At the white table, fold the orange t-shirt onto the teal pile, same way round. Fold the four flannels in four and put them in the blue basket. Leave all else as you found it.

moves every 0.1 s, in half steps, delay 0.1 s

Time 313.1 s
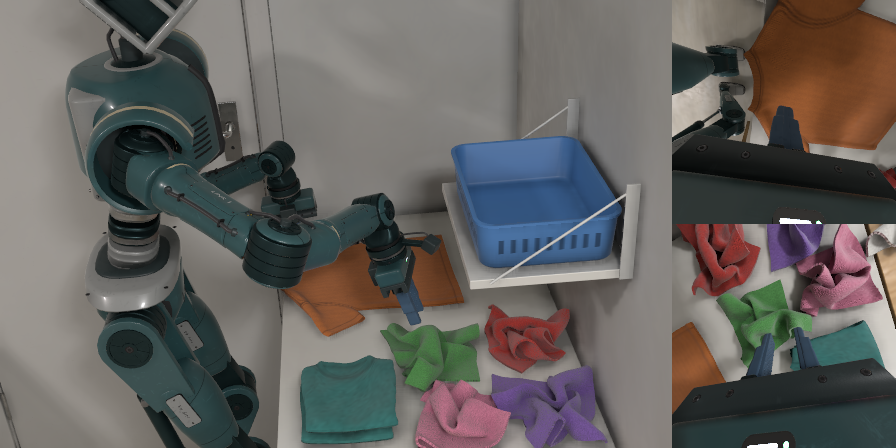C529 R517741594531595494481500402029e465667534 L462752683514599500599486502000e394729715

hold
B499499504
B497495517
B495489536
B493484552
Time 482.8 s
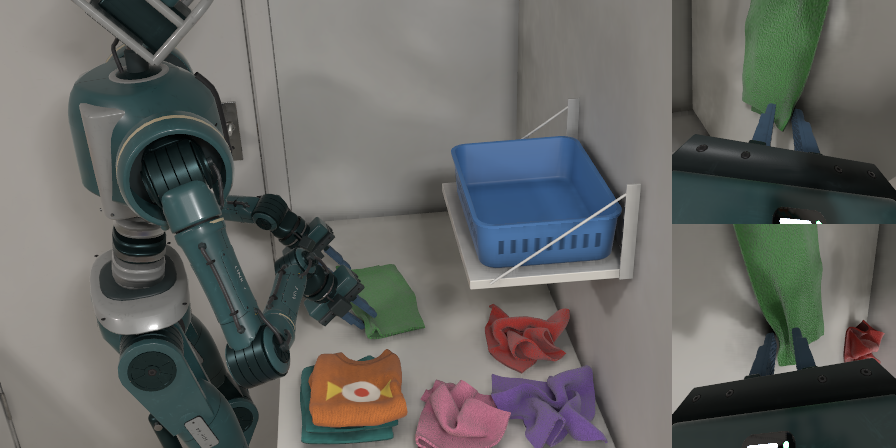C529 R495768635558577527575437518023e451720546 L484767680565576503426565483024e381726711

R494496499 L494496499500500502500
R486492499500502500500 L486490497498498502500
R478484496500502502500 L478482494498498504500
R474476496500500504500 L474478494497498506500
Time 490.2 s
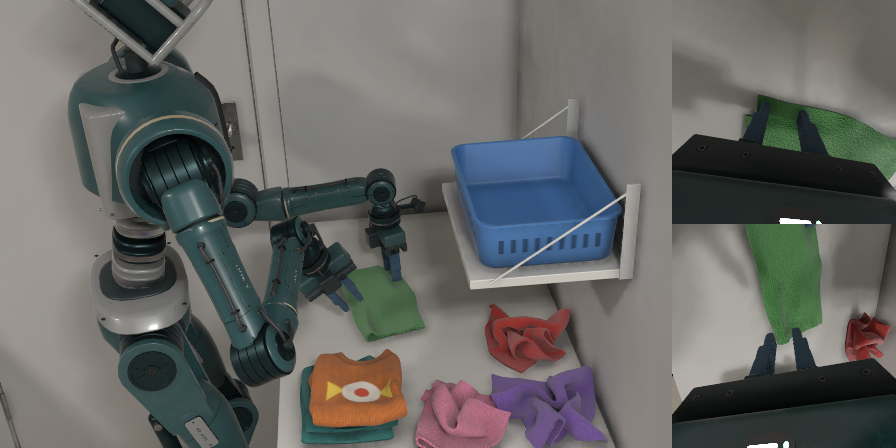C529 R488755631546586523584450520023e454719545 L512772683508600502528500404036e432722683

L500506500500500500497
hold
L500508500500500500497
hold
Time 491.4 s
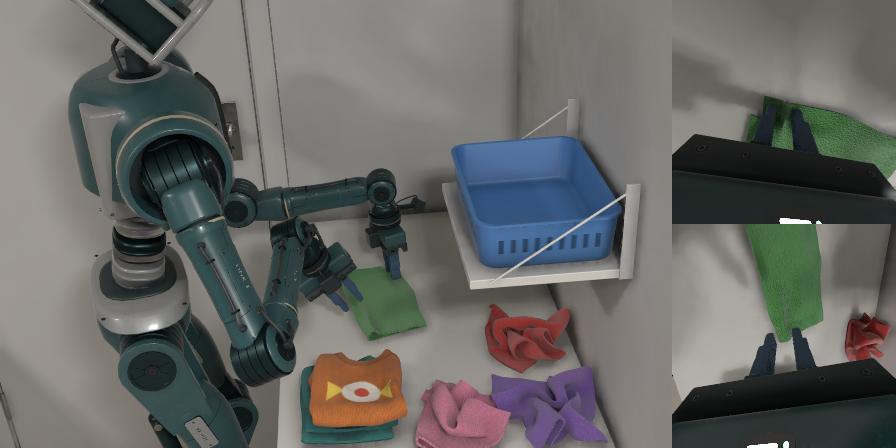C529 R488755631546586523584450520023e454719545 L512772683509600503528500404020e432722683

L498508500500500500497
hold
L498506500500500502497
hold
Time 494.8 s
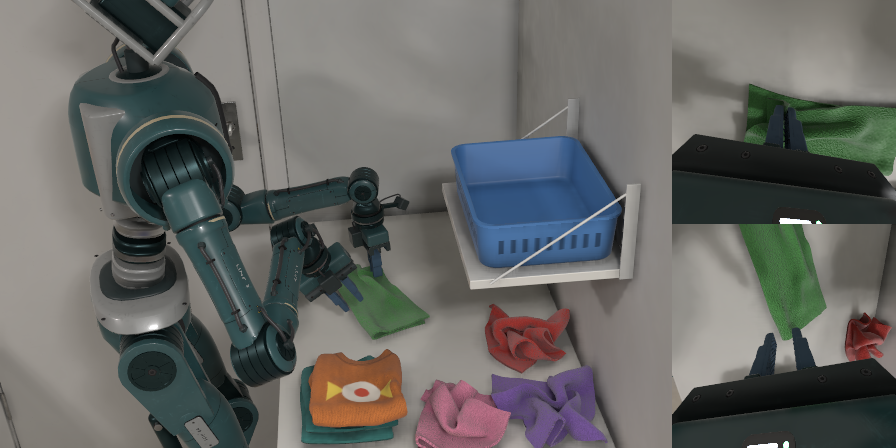C529 R488755631546586523584450520023e454719545 L503770681508600503529500404004e425725687

L504500500
hold
hold
L504500498
L508502497
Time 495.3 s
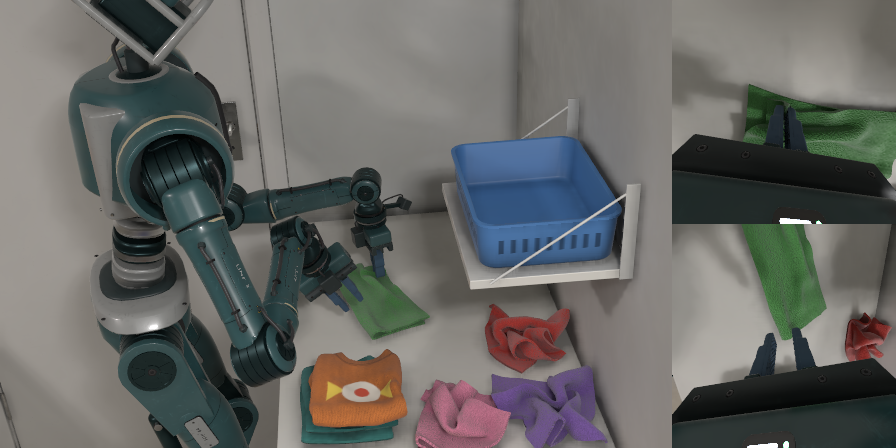C529 R488755631546586523584450520023e454719545 L504770681508600502529500404004e425725687

L510502497
L508502497
L506500499
hold
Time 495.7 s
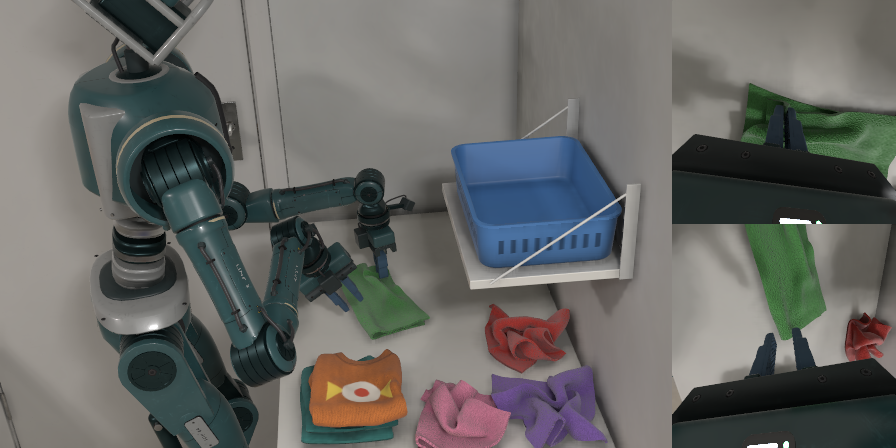C529 R488755631546586523584450520023e454719545 L506770680508600503529500404004e427724686

hold
hold
L500498500500500500532
hold
L500498500498502500500
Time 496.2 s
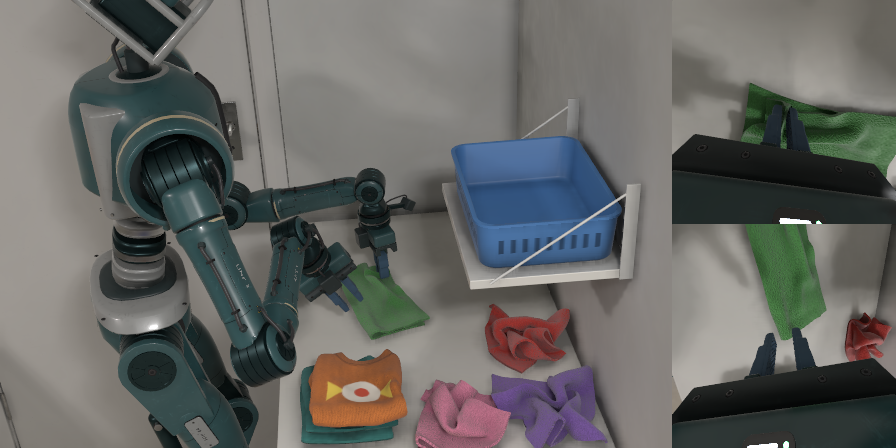C529 R488755631546586523584450520023e454719545 L506770680508600503529500404018e427724686

hold
L500502500500500500500
L500502500
hold
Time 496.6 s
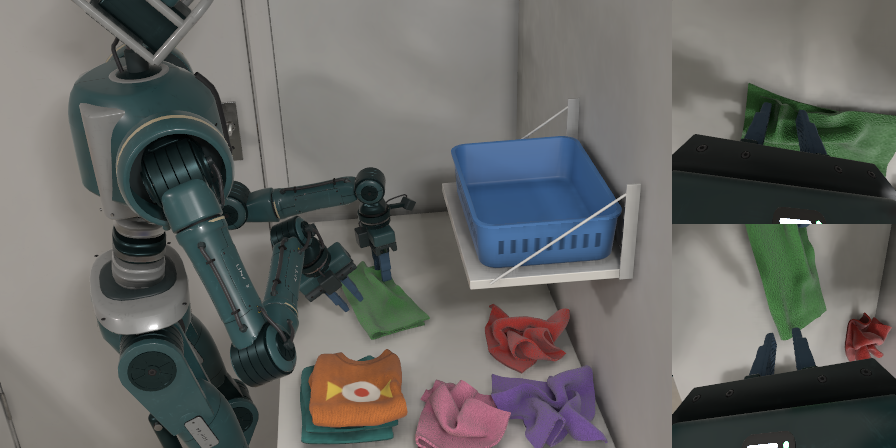C529 R488755631546586523584450520023e454719545 L506770680508600502528500404036e427724686

hold
L500486500
L500472500
L500460502502504496500
L501452506503508490500
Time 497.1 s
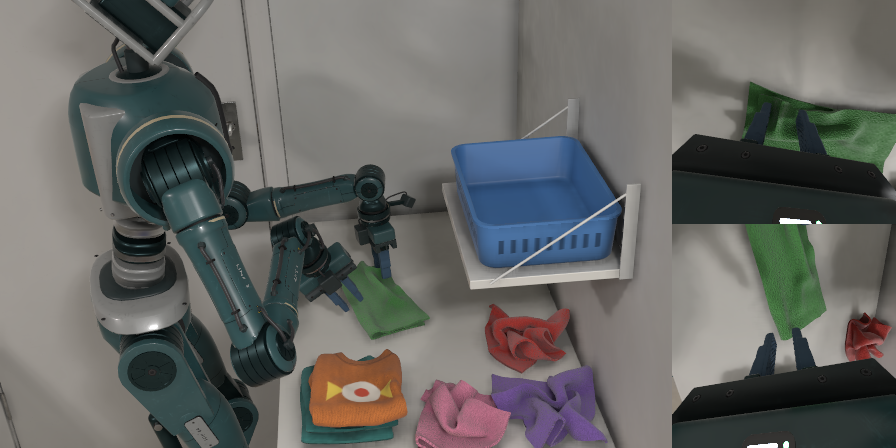C529 R488755631546586523584450520023e454719545 L506765680509600502527500404036e427724687

L500452518503514486500
L501456530502518482500
L500462542502520480500
L500468550502518480500
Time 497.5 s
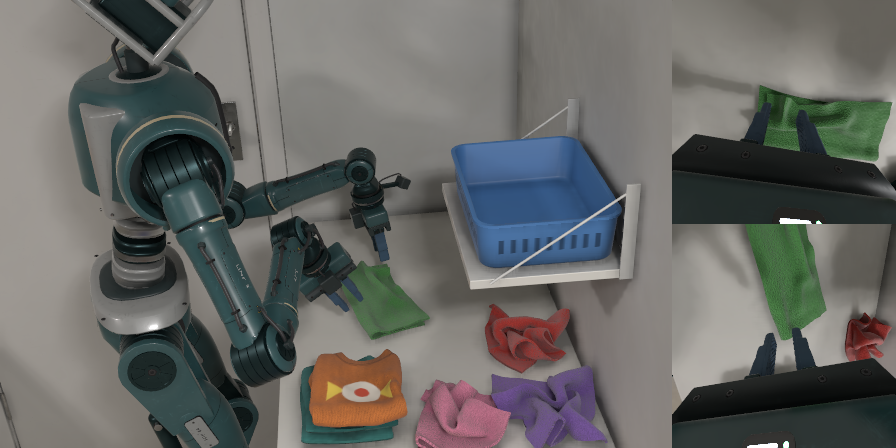C529 R488755631546586523584450520023e454719545 L506756685520598503518499402036e423726692

L499476556504518482500
L497482556503516486500
L498488548503512488500
L499494534501508492500
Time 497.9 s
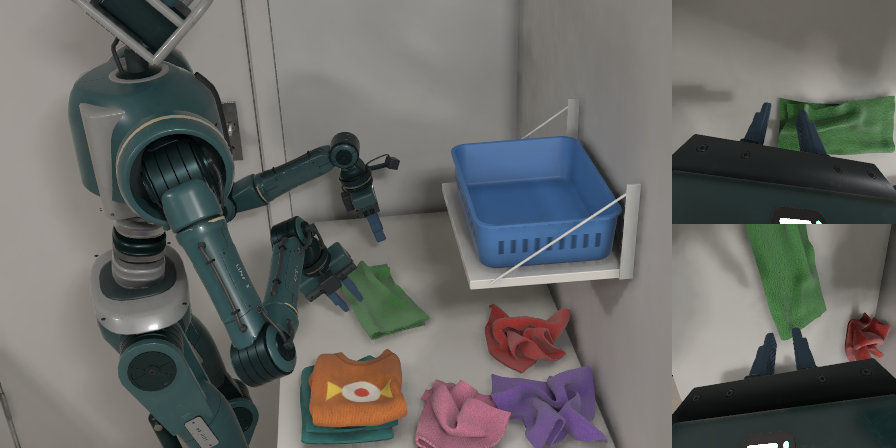C529 R488755631546586523584450520023e454719545 L506751697533594502505500400036e417727700

L498498520500504496500
hold
hold
hold
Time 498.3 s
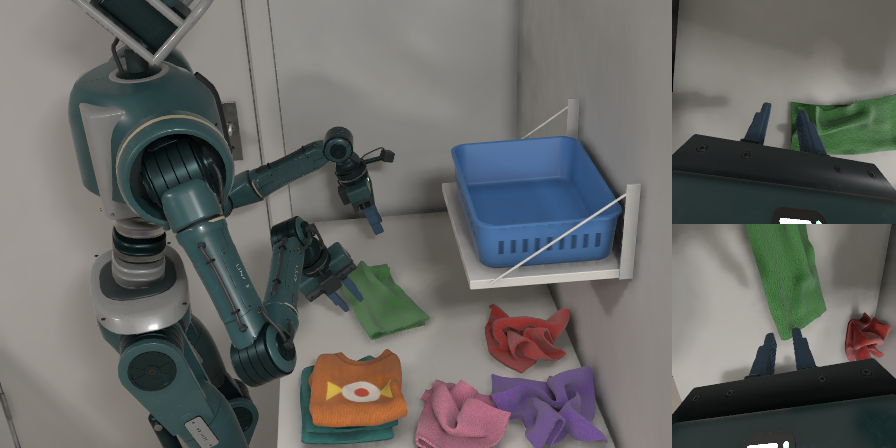C529 R488755631546586523584450520023e454719545 L505751699534594501503500400036e416727702

L499502492500508502510
L497504484502516504500
L496506476503526506500
L495506469503534508500
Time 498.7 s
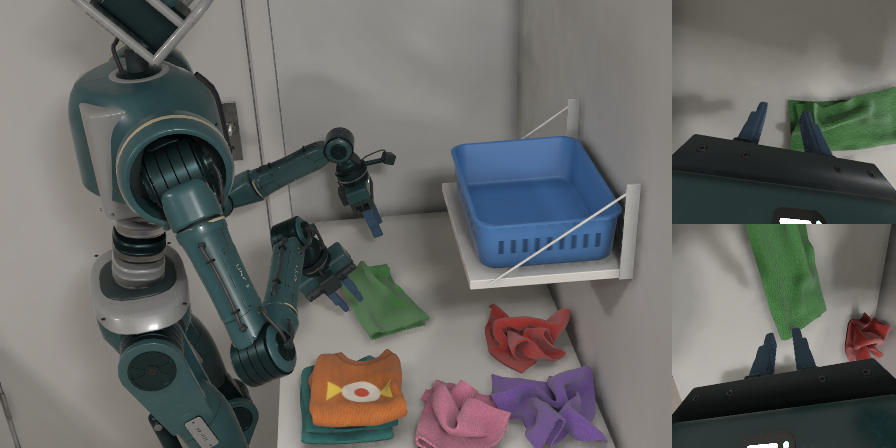C529 R488755631546586523584450520023e454719545 L505752696532595499492501400046e417726703

L495508467503538508500
L493510467503538508500
L493510467503538510500
L495510469503538510500
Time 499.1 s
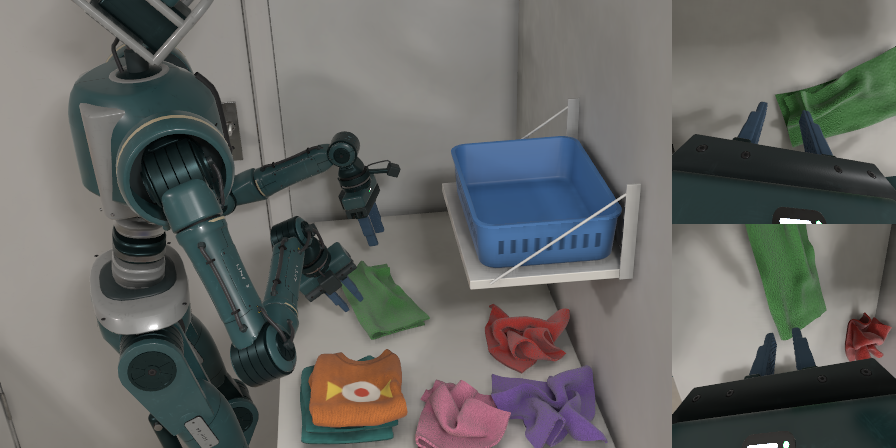C529 R488755631546586523584450520023e454719545 L504754689524597493462503407046e420725705

L494510471503538508500
L492514471503538508500
L494512471503538508500
L494512473503538510500
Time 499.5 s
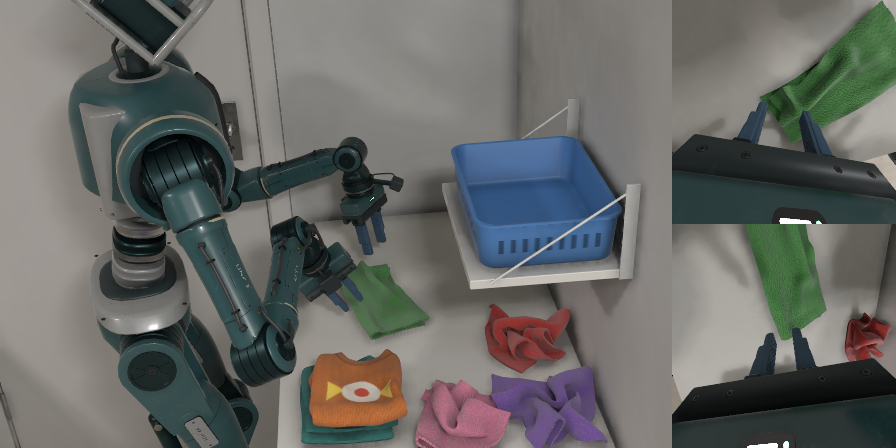C529 R488755631546586523584450520023e454719545 L502756684516598491441502419046e423723706

L494512473503538508500
L494514473503538508500
L496514474503538506500
L496512474506538505500
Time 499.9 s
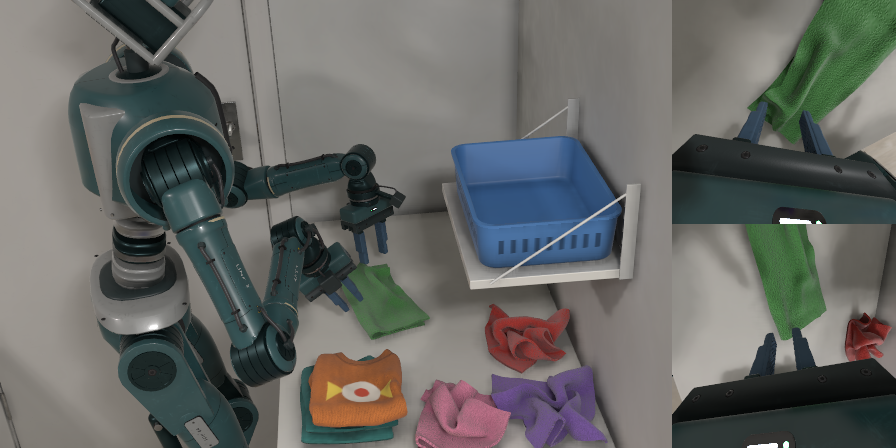C529 R488755631546586523584450520023e454719545 L501759678508599490421500439046e427721706

L496514474506538505500
L496516476506538505500
L497522484506536505500
L497528490506534503500
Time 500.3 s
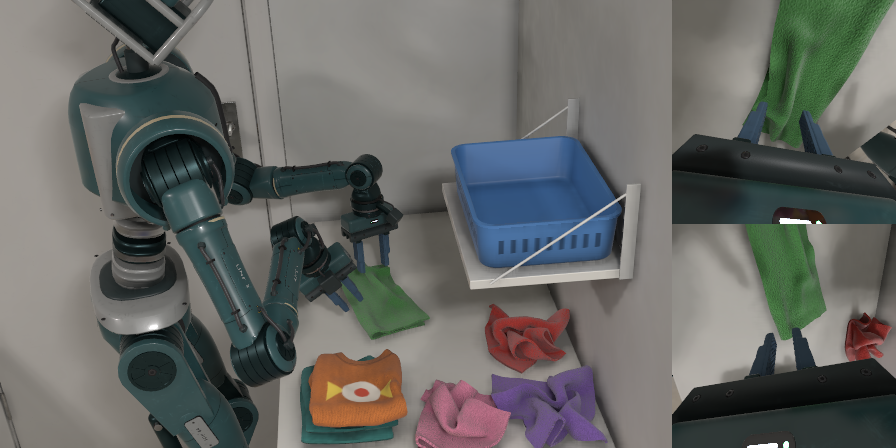C529 R488755631546586523584450520023e454719545 L501763673502600494406500465046e431720706

L497536494504522500500
L498540498
L500528500500500500500
hold
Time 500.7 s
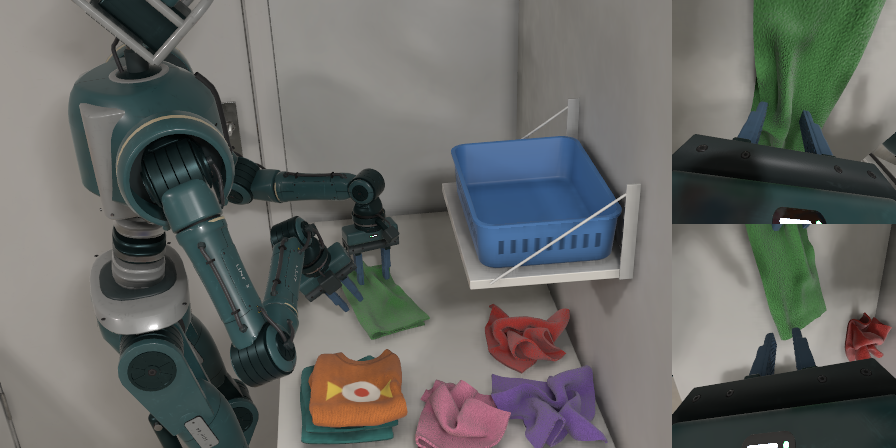C529 R488755631546586523584450520023e454719545 L500770673501600495404500471046e431720706

hold
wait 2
L500502500
L500504500
L500504500
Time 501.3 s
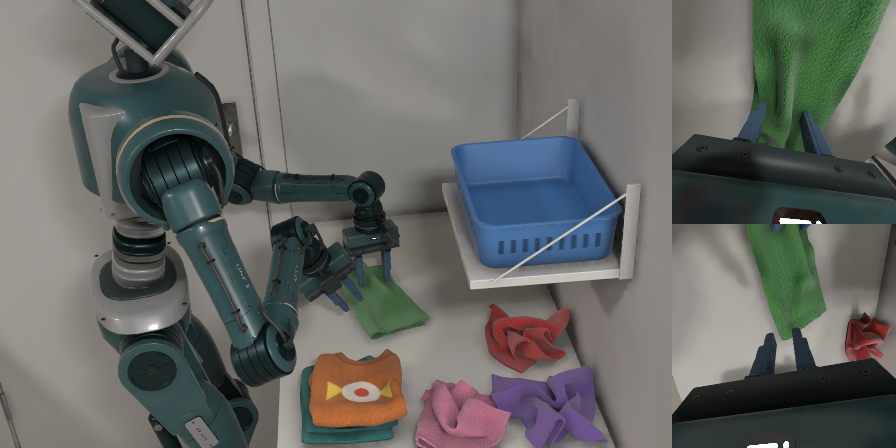C529 R488755631546586523584450520023e454719545 L501770673502600495404500471046e431720705

L500504500
L500504500
L500504500
L500504500
